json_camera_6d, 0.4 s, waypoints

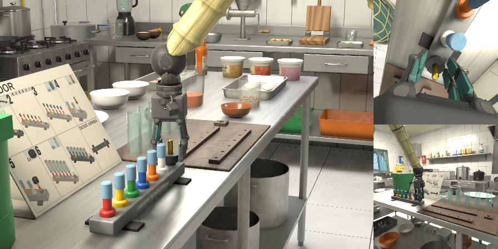R -41 69 1554, 1 97 24, -99 -3 16, 47. Base. Camera 1388, -1 -97 -24
{"arm": {"position": [-0.041, 0.069, 1.554], "rotation": [-0.166, 0.235, -0.958, -0.986, -0.027, 0.165], "gripper": 0.047}, "base": [0.000, 0.000, 0.000]}

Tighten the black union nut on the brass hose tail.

{"arm": {"position": [-0.040, 0.051, 1.550], "rotation": [0.089, 0.236, -0.968, -0.996, 0.034, -0.084], "gripper": 0.047}, "base": [0.000, 0.000, 0.000]}
